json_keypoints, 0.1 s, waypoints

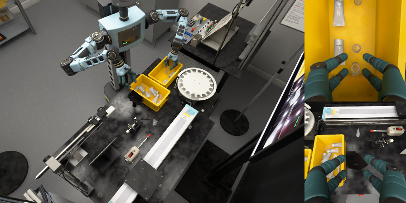R 468 -230 1065, 55 15 -82, 26 -97 0, 36, tips 19 -26 131, 19 26 131, -19 26 131, -19 -26 131. L 361 223 838, 7 -25 -97, -96 -28 0, 30, tips 19 23 131, 19 -23 131, -19 -22 131, -19 22 131. Base. Camera 1145 -636 2110, -39 35 -85, 60 80 5
{"right": {"points": [401.2, -247.4, 1163.5, 460.3, -202.8, 1065.0, 474.9, -256.6, 1065.2], "thumb": [18.6, -26.4, 131.1], "index": [18.6, 25.6, 130.7], "middle": [-18.6, 25.6, 130.7], "ring": [-18.6, -25.6, 130.7]}, "left": {"points": [352.5, 253.2, 953.9, 337.7, 216.2, 838.0, 385.2, 230.2, 838.0], "thumb": [18.6, 22.7, 130.9], "index": [18.6, -23.0, 131.3], "middle": [-18.6, -22.4, 131.0], "ring": [-18.6, 22.2, 130.7]}, "base": [0.0, 0.0, 0.000]}

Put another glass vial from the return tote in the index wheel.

{"right": {"points": [401.7, -248.1, 1163.7, 460.0, -203.3, 1064.8, 475.1, -257.3, 1065.2], "thumb": [18.6, -26.6, 131.1], "index": [18.6, 25.8, 130.6], "middle": [-18.6, 25.8, 130.6], "ring": [-18.6, -25.8, 130.5]}, "left": {"points": [352.1, 253.7, 947.7, 337.7, 216.3, 831.9, 384.8, 230.9, 831.9], "thumb": [18.6, 23.1, 130.9]}, "base": [0.1, 0.3, 0.000]}
